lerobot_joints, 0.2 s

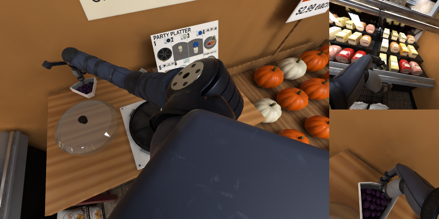R joints 46 24 -18 54 14 -67 43, 710 -390 959, 3 15 -99, 78 -62 -8, 0, tips 16 38 123, 25 48 124, 7 51 123, -10 43 56, -22 41 51. L joints -14 63 -9 128 0 -61 136, 498 372 1046, 69 -33 -64, -42 -91 0, 52, tips 15 -13 124, 24 -80 125, 6 -80 125, -10 -40 66, -22 -39 60. Torso joints 833. Base. Head -68 58. Camera 77 -63 1529, 20 -48 -85, -92 -38 0
{"right_j1.pos": 46.5, "right_j2.pos": 23.8, "right_j3.pos": -17.6, "right_j4.pos": 54.1, "right_j5.pos": 13.7, "right_j6.pos": -67.2, "right_j7.pos": 42.9, "right_grip.pos": 0, "right_thumb_x.pos": 15.9, "right_thumb_y.pos": 38.2, "right_thumb_z.pos": 122.8, "right_index_x.pos": 24.7, "right_index_y.pos": 48.3, "right_index_z.pos": 124.0, "right_middle_x.pos": 7.4, "right_middle_y.pos": 50.6, "right_middle_z.pos": 123.4, "right_ring_x.pos": -10.5, "right_ring_y.pos": 42.5, "right_ring_z.pos": 56.1, "right_little_x.pos": -21.9, "right_little_y.pos": 41.3, "right_little_z.pos": 50.7, "left_j1.pos": -13.9, "left_j2.pos": 62.7, "left_j3.pos": -9.0, "left_j4.pos": 127.6, "left_j5.pos": -0.4, "left_j6.pos": -60.7, "left_j7.pos": 135.7, "left_grip.pos": 54, "left_thumb_x.pos": 15.0, "left_thumb_y.pos": -13.5, "left_thumb_z.pos": 124.5, "left_index_x.pos": 23.8, "left_index_y.pos": -80.1, "left_index_z.pos": 125.4, "left_middle_x.pos": 6.4, "left_middle_y.pos": -80.4, "left_middle_z.pos": 125.4, "left_ring_x.pos": -9.7, "left_ring_y.pos": -40.1, "left_ring_z.pos": 65.7, "left_little_x.pos": -21.7, "left_little_y.pos": -38.9, "left_little_z.pos": 60.0, "t1.pos": 833.0, "forward.pos": 0.0, "left.pos": 0.0, "turn_left.pos": 0.0, "pan.pos": -67.5, "tilt.pos": 58.4}

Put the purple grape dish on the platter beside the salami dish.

{"right_j1.pos": 37.1, "right_j2.pos": 29.1, "right_j3.pos": -15.5, "right_j4.pos": 72.6, "right_j5.pos": 22.2, "right_j6.pos": -72.8, "right_j7.pos": 34.3, "right_grip.pos": 0, "right_thumb_x.pos": 18.9, "right_thumb_y.pos": 68.2, "right_thumb_z.pos": 106.8, "right_index_x.pos": 19.0, "right_index_y.pos": 34.5, "right_index_z.pos": 117.1, "right_middle_x.pos": 5.1, "right_middle_y.pos": 37.7, "right_middle_z.pos": 115.2, "right_ring_x.pos": -10.7, "right_ring_y.pos": 42.7, "right_ring_z.pos": 55.9, "right_little_x.pos": -21.1, "right_little_y.pos": 40.6, "right_little_z.pos": 51.5, "left_j1.pos": -14.1, "left_j2.pos": 62.6, "left_j3.pos": -8.9, "left_j4.pos": 127.6, "left_j5.pos": -0.6, "left_j6.pos": -60.6, "left_j7.pos": 135.8, "left_grip.pos": 54, "left_thumb_x.pos": 15.1, "left_thumb_y.pos": -12.9, "left_thumb_z.pos": 124.4, "left_index_x.pos": 23.8, "left_index_y.pos": -80.7, "left_index_z.pos": 125.4, "left_middle_x.pos": 7.0, "left_middle_y.pos": -80.6, "left_middle_z.pos": 125.4, "left_ring_x.pos": -9.9, "left_ring_y.pos": -39.9, "left_ring_z.pos": 66.3, "left_little_x.pos": -21.6, "left_little_y.pos": -38.9, "left_little_z.pos": 60.1, "t1.pos": 833.6, "forward.pos": 0.0, "left.pos": 0.0, "turn_left.pos": 0.0, "pan.pos": -67.4, "tilt.pos": 58.3}
